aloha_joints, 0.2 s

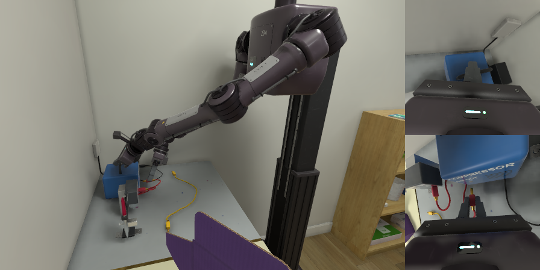R joints 9 -1 1 66 -33 -45 32, 553 -102 859, 40 40 -83, 4 -91 -42, 13. L joints 51 -3 -80 35 -10 -12 88, 685 -107 949, 63 -45 -63, -30 -89 34, 0. Torso joints 935. Base. Camera 515 763 1371, -21 -92 -34, -98 22 2
[0.899, -0.049, -1.401, 0.611, -0.169, -0.211, 1.528, 0.00, 0.149, -0.017, 0.025, 1.160, -0.582, -0.778, 0.551, 0.12, 0.935, 0.000, 0.000, 0.000]

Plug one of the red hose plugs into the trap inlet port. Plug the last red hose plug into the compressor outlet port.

[0.897, -0.048, -1.401, 0.612, -0.172, -0.212, 1.529, 0.00, 0.183, -0.017, 0.025, 1.120, -0.578, -0.774, 0.545, 0.00, 0.935, 0.000, 0.000, 0.000]
